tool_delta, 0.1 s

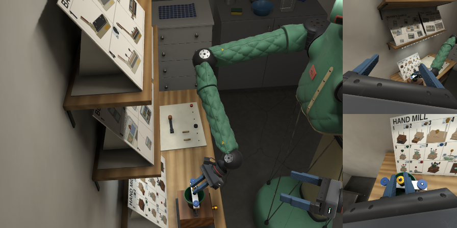R 36 1264 776, -77 58 -28, -34 0 94, 20. L 284 812 496, -87 16 47, 49 35 80, 110. Base. Camera 1495, -4 72 70, 100 5 0

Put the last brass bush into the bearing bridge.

R489500507500500500480 L500500500500500500500 B500500500
